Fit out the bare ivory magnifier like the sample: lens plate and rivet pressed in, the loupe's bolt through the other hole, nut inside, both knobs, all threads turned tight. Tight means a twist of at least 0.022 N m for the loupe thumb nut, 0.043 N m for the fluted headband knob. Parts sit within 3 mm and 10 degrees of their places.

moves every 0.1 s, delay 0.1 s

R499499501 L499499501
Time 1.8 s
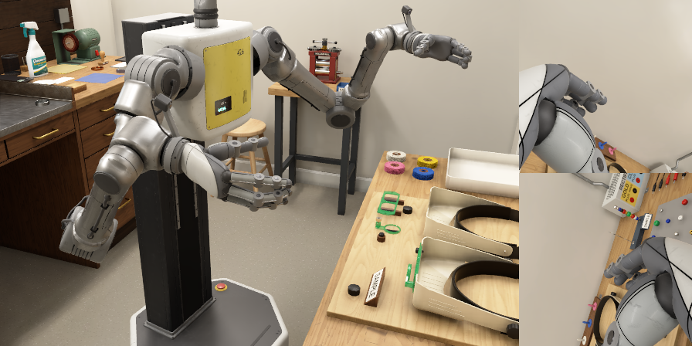C524 R503582446596497527527535410104t509490633i525612635m507613635r489613631e405642491 L617564586475507404403493525104t509510633i525388635m507387635r489387631e568630681

R499497501 L499498501
R499493501e501494499 L499493501e500494499
R499487501e501488500 L499487501e500488499
R499481501e501482501 L499482501e499482499
R499477501e501478499 L499478501e500478500
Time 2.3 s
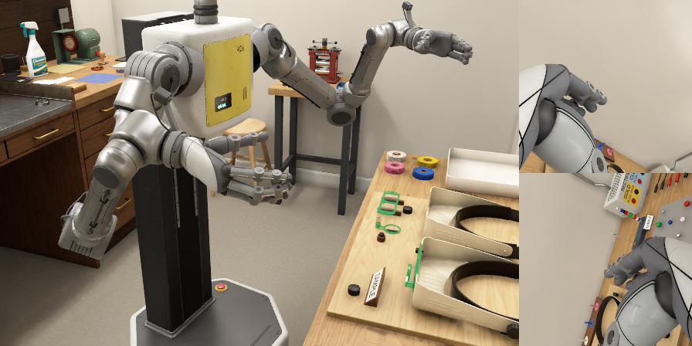C524 R503578446596497527527535410104t509490633i525612635m507613635r489613631e405639491 L617560586475507404403493525104t509510633i525388635m507387635r489387631e568628681

R499472501e501475496 L499472501e503474499
R500473501e501475496 L499472501e503475499
R500474501e501476497 L500474501e502476499
R499476501e501478499 L500477501e501478499
R499477501e501478499 L499477501e500478499
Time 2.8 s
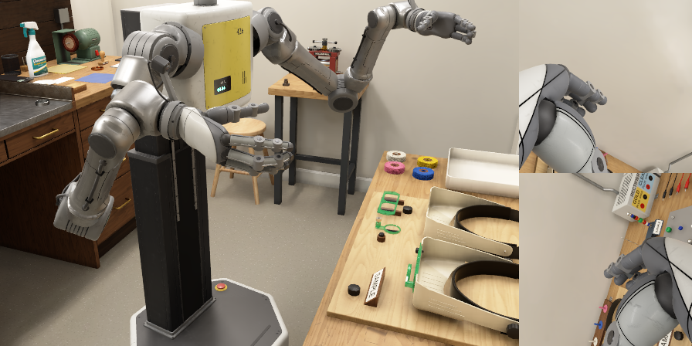C524 R503565446596497527527535410104t509490633i525612635m507613635r489613631e405627490 L617547586475507404403493525104t509510633i525388635m507387635r489387631e569615681

R499477501e501478500 L499477501e500478499
R499477501e501478500 L499477501e500478500
R499478501e501479501 L499479501e499479500
R499477501e501478500 L499477501e500478499
R499477501e501478500 L499477502e500478499
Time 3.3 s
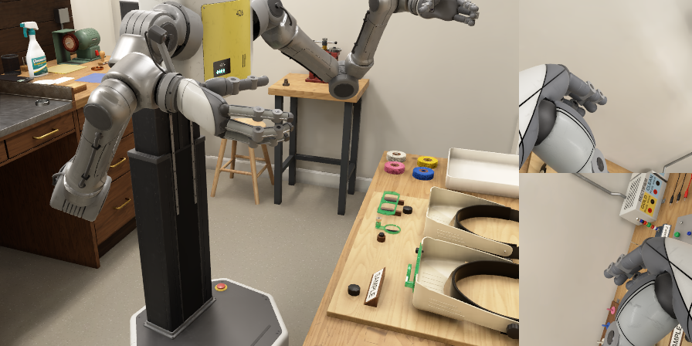C524 R503554446596497527527535410104t509490633i525612635m507613635r489613631e405615490 L617536586475507404403493525104t509510633i525388635m507387635r489387631e569604681

R499478501e501478500 L499478502e500479499
R499478501e501479500 L499478501e500479499
R499477501e501478499 L499477501e501478499
R499477501e501478499 L499477501e501478500
R499478502e501479500 L499478501e500479499
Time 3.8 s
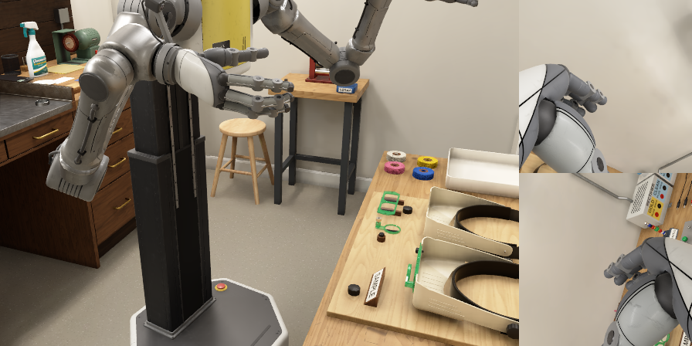C524 R503542446596497527527535410104t509490633i525612635m507613635r489613631e405604490 L617524586475507404403493525104t509510633i525388635m507387635r489387631e569592681

R499481502e501480502 L499481501e498480499
R499486501e501484505 L499486501e496484500
R499491501e501490503 L499492501e497491500
hold
hold
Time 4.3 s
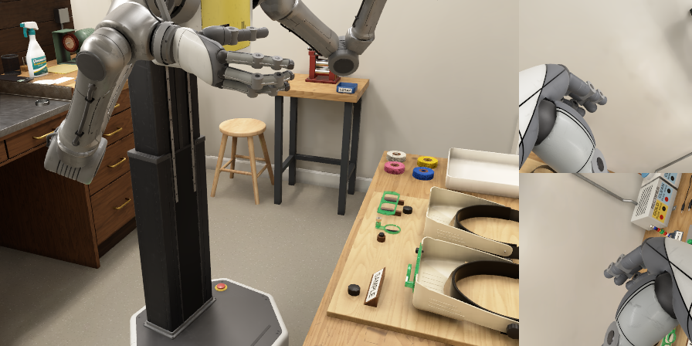C524 R503535447596497527527535410104t509490633i525612635m507613635r489613631e405595491 L617517586475507404403493525104t509510633i525388635m507387635r489387631e568584681

hold
hold
hold
R499499501 B501498501
B505490504
B512480509
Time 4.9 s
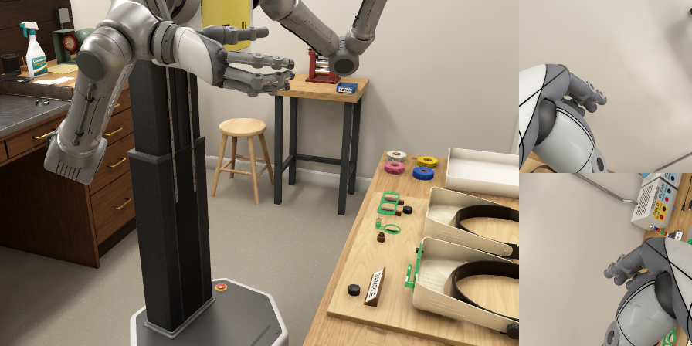C524 R503535447596497528527535410104t509490633i525612635m507613635r489613631e405595491 L617517586475507404403493525104t509510633i525388635m507387635r489387631e568584681

B518469513
B523459517
B528451520
B532446523
B533443524
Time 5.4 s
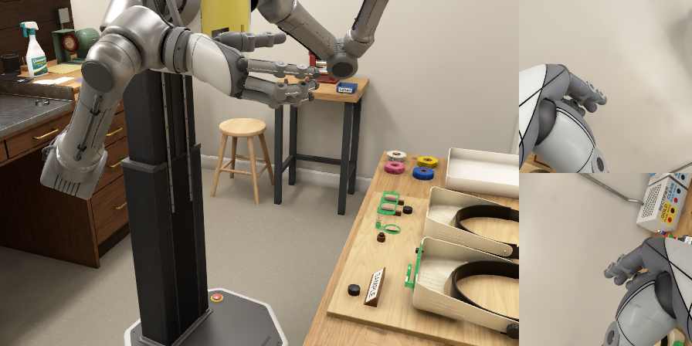C524 R511535430595497532531535412104t509490633i525612635m507613635r489613631e411595469 L618517575480507402402493520104t509510633i525388635m507387635r489387631e564584666

B534441525
B533442524
B532445523
B529450521
B525457519
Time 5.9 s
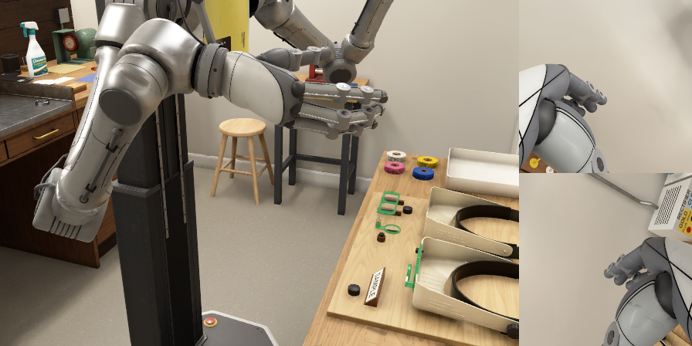C524 R526535400591497540539535415104t509490633i525612635m507613635r489613631e423595432 L619517555488508401401493511104t509510633i525388635m507387635r489387631e558584642

B520466515
B514476510
B507487505
hold
R498497504
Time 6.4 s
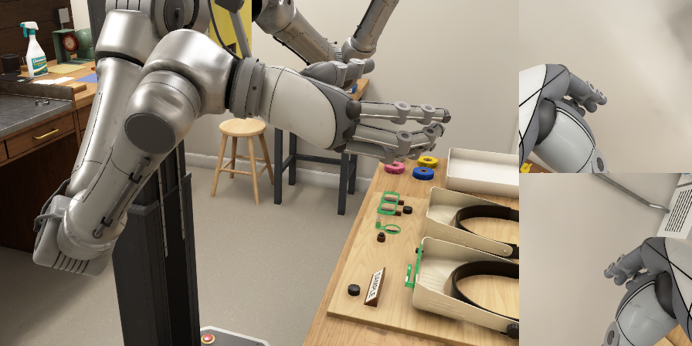C524 R536535385589497545543535417104t509490633i525612635m507613635r489613631e431595412 L622517544493508401400493507104t509510633i525388635m507387635r489387631e556584629

hold
hold
hold
hold
hold
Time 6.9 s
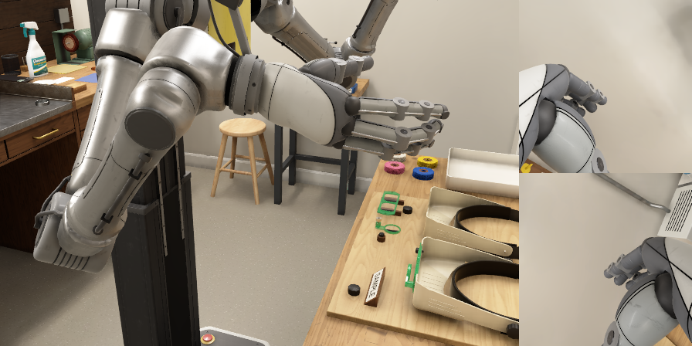C524 R536535386589497545543535417104t509490633i525612635m507613635r489613631e431595412 L622517545493507401400493507104t509510633i525388635m507387635r489387631e556584629

hold
hold
L499499502
L499500500
L499504500501500499500
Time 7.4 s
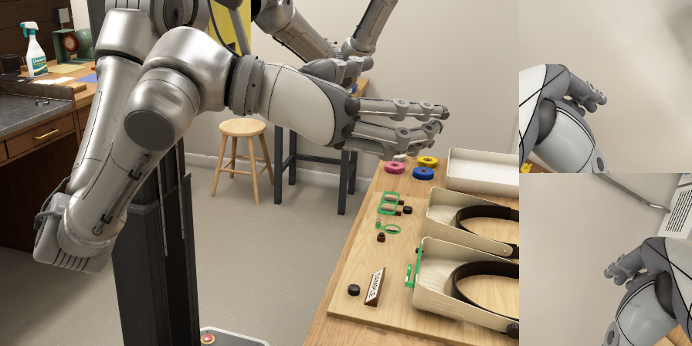C524 R535535386589497545543535417104t509490633i525612635m507613635r489613631e431595412 L621517545493507401400493507104t509510633i525388635m507387635r489387631e556584629

L498515500504500498500e492502508
L496531501507499497500e483503517
L493548502511499496500e474503526
L488565503515501495500e466503532
L481579505518503494500e458499538
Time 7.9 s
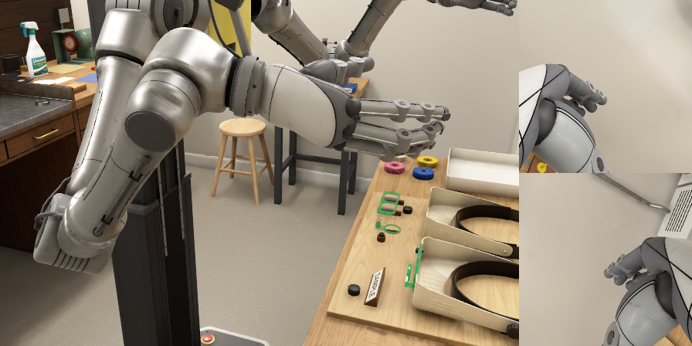C524 R536535386589497545543535417104t509490633i525612635m507613635r489613631e431595412 L620529544494517402400496505104t509510633i525388635m507387635r489387631e549585635

L472588507519505494500e452495541
L462593510519507495500e450489542
L451594513519509496500e449484541
L443590516518510497500e451479538
L439579517515511498500e456475534
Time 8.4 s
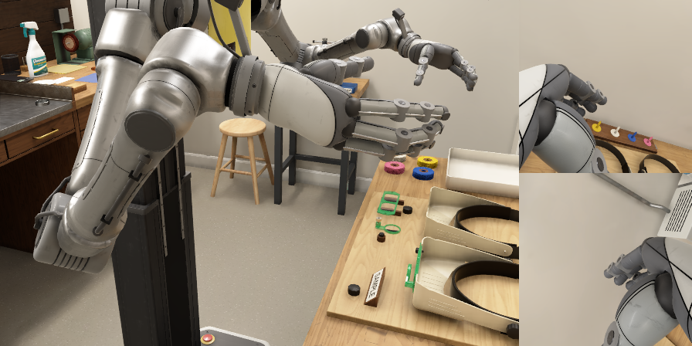C524 R535535386589497545543535417104t509490633i525612635m507613635r489613631e431595412 L604576549489549414401503515104t509510633i525388635m507387635r489387631e524582656

L439567517512511499500e463474528
L443553516510511500500e471475523
L453538513507509500500e480478517
L467524509504506501500
L483511505502503501500
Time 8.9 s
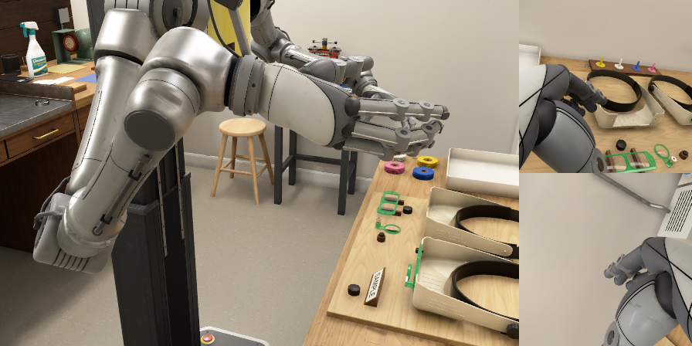C524 R535535386589497545543535417104t509490633i525612635m507613635r489613631e431595412 L574610558476566428405501533104t509510633i525388635m507387635r489387631e505571669

L495503502
hold
hold
hold
hold
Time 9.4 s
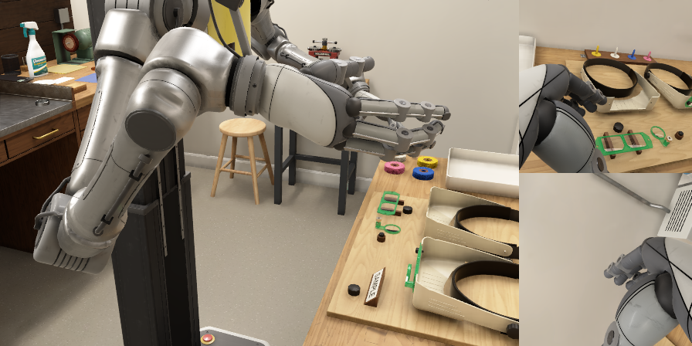C524 R536535386589497545543535417104t509490633i525612635m507613635r489613631e431595412 L570613559474567430406500535104t509510633i525388635m507387635r489387631e503568671

hold
L498499501
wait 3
R499499501
R502499503500499499500
R507498508501497498500e504500499
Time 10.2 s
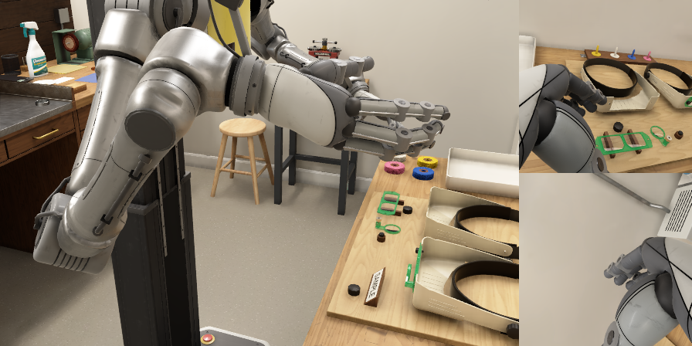C524 R536535386589497545543535417104t509490633i525612635m507613635r489613631e431595412 L570613559474567430406500535104t509510633i525388635m507387635r489387631e503568671

R513497514502494496500e506499498
R519496520502491495500e509499497
R524495525503489493500e512500497
R529494530505488492500e515500497
R531493534507486491500e517500497
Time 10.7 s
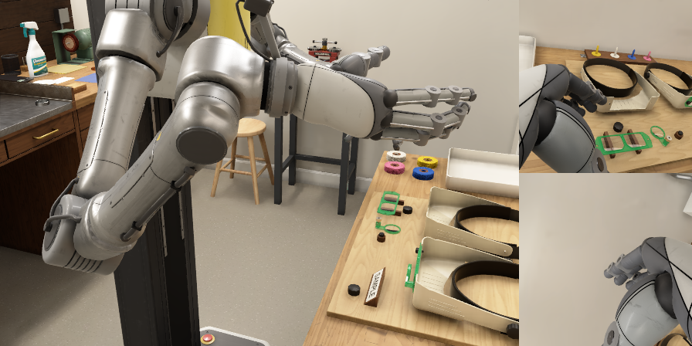C524 R545533396581487557557534425104t509490633i525612635m507613635r489613631e435595411 L570613559474567430406500535104t509510633i525388635m507387635r489387631e503568671

R534493538509485490500e519500496 L499499501
R535494540511486490500e521500496
R537497541513486490500e523500497
R538500541515487491500e524499497
R539503541517488494500e525497496
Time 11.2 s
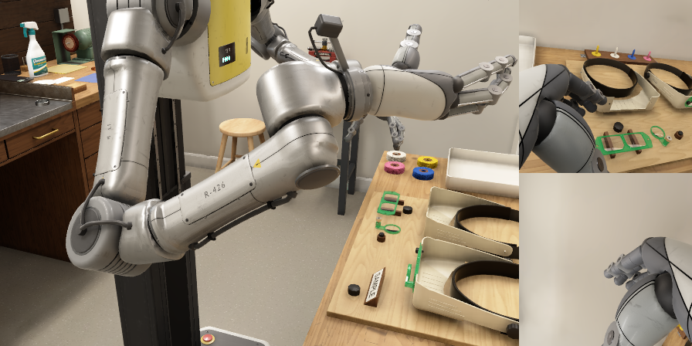C524 R563529417560463571580533449104t509490633i525612635m507613635r489613631e446595409 L570613559474567430406500535104t509510633i525388635m507387635r489387631e503568671

R537504543521488497500e525495495 L499499500
R531503547527486502500e522491492
R523503548535482508500e518486487
R518508547541480516500e514482483
R519520542544481525500e513479482
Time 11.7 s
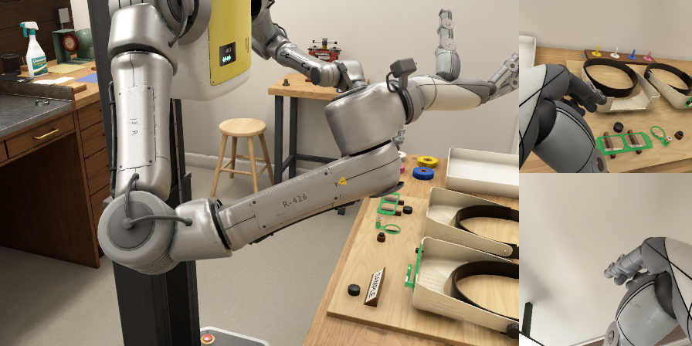C524 R580530439544432558586550493104t509490633i525612635m507613635r489613631e457591406 L570613559474567430406500535104t509510633i525388635m507387635r489387631e503568671

R522531538549484533500e516478482
R524538536554487540500
R520542534555491544500
R513543533552495544500e524479489
R505546533547499543500e523480491
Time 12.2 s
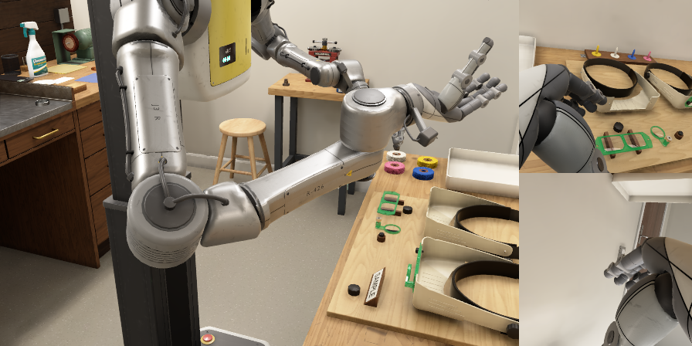C524 R593548456580441506541562567104t509490633i525612635m507613635r489613631e467583399 L570613559474567430406500535104t509510633i525388635m507387635r489387631e503568671

R497550532541502543500e523480492
R489553530536504542500e521481492
R482553527532506540500e519482492
R477550523527508537500e518482493
R473547519522509534500e515483494
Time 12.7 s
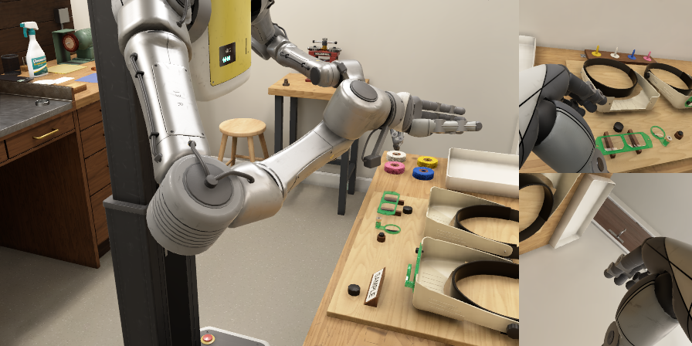C524 R590578471597514481516521596104t509490633i525612635m507613635r489613631e477575396 L570613559474567430406500535104t509510633i525388635m507387635r489387631e503568671

R472542515517510531500e515484496
R472535512513510527500e514486497
R474528509510509523500e511488496
R477522506508507518500e507491497
R483516503505506513500e506493498
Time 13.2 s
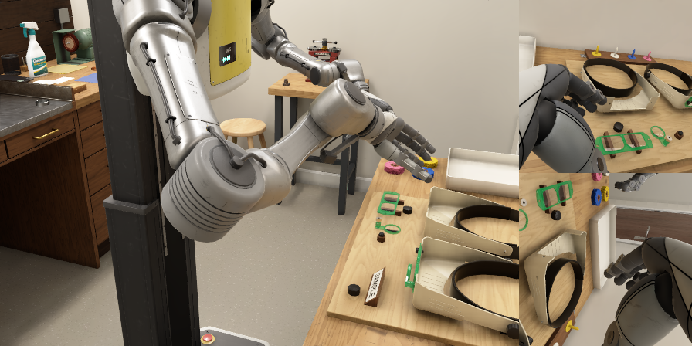C524 R575599477574562476527506596104t509490633i525612635m507613635r489613631e483569394 L570613559474567430406500535104t509510633i525388635m507387635r489387631e503568671

R489509501503504508500
R494504500
R497500500500500502500
hold
R499499500500500500500
